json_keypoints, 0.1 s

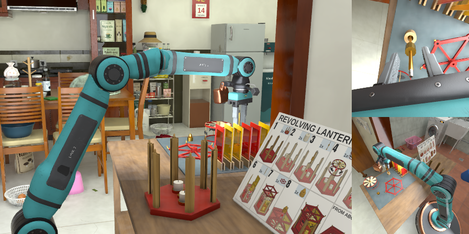R 885 91 146, 0 0 -100, -90 -44 0, 44. Camera 124 -1265 491, 33 92 -21, 94 -33 1
{"arm": {"points": [885.4, 90.9, 265.8, 913.5, 104.8, 145.7, 856.5, 76.5, 146.0]}}

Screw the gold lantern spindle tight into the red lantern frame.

{"arm": {"points": [885.2, 90.7, 242.2, 913.3, 104.7, 122.1, 856.3, 76.4, 122.3]}}
